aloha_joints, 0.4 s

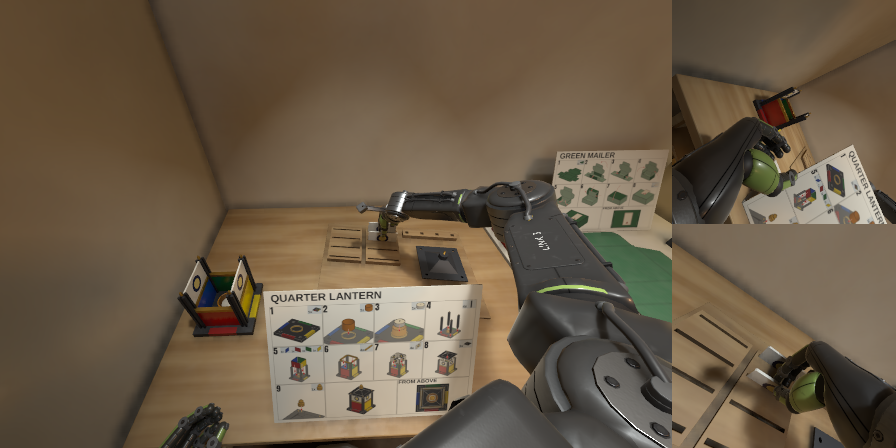R joints 80 52 -115 63 58 -36 71, 594 -477 68, 0 0 -100, 85 -52 0, 0, tips 15 38 124, 24 53 125, 6 53 125, -10 40 64, -21 39 59. L joints -49 11 -4 126 117 -21 -11, 272 99 151, 42 -90 8, -88 -39 26, 26, tips 15 -27 124, 21 -67 125, 4 -67 126, -12 -68 122, -27 -70 109. Torso joints 460. Base. Camera 96 -40 677, 67 -34 -67, -45 -89 0
[-0.850, 0.196, -0.070, 2.192, 2.049, -0.366, -0.195, 0.27, 0.015, -0.027, 0.124, 0.021, -0.067, 0.125, 0.004, -0.067, 0.126, -0.012, -0.068, 0.122, -0.027, -0.070, 0.109, 1.398, 0.906, -2.002, 1.105, 1.005, -0.636, 1.247, 0.00, 0.015, 0.038, 0.124, 0.024, 0.053, 0.125, 0.006, 0.053, 0.125, -0.010, 0.040, 0.064, -0.021, 0.039, 0.059, 0.460, 0.000, 0.000, 0.000]

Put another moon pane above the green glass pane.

[-0.848, 0.189, -0.066, 2.182, 2.054, -0.377, -0.203, 0.27, 0.015, -0.027, 0.124, 0.021, -0.067, 0.126, 0.004, -0.067, 0.126, -0.012, -0.067, 0.122, -0.027, -0.070, 0.109, 1.488, 0.946, -2.009, 1.198, 1.019, -0.714, 1.232, 0.00, 0.016, 0.051, 0.119, 0.022, 0.046, 0.123, 0.005, 0.047, 0.122, -0.010, 0.040, 0.061, -0.020, 0.040, 0.055, 0.463, 0.000, 0.000, 0.000]
